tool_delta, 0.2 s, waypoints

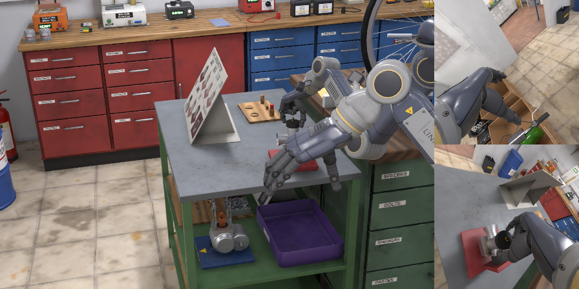R 225 742 1762, 1 100 1, -75 0 66, 34, tips 15 13 124, 15 81 125, 6 43 74, -10 41 64, -22 39 59. L 133 490 876, -6 100 7, 100 7 -3, 96, tips 15 12 123, 21 -106 124, 4 -106 125, -13 -107 122, -28 -104 102. Base. Camera 900, -2 42 91, 100 4 0

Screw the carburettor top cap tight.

R500501501500501451501t499500500i501501500m500501500r500500501l501500500 L500500500500500500500 B500500500
